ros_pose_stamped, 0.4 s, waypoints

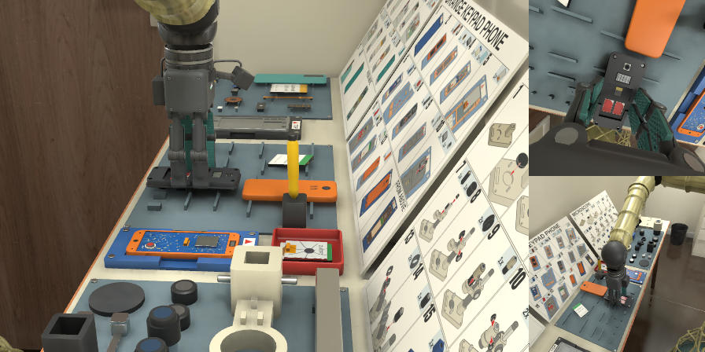R 564 36 37, 0 -1 -100, -1 -100 1, 52. Base. Camera 726 -852 404, -6 92 -39, 100 7 0
pose: {position: {x: 0.5637, y: 0.0362, z: 0.0373}, orientation: {x: 1.000, y: -0.004, z: -0.002, w: 0.004}}
gripper: {position: 0.0519}
base: {forward: 0.0000, left: 0.0000, turn_left: 0.000}

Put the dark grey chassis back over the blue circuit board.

pose: {position: {x: 0.5671, y: 0.0066, z: 0.0583}, orientation: {x: 1.000, y: -0.004, z: -0.002, w: 0.004}}
gripper: {position: 0.0421}
base: {forward: -0.0001, left: 0.0000, turn_left: 0.000}
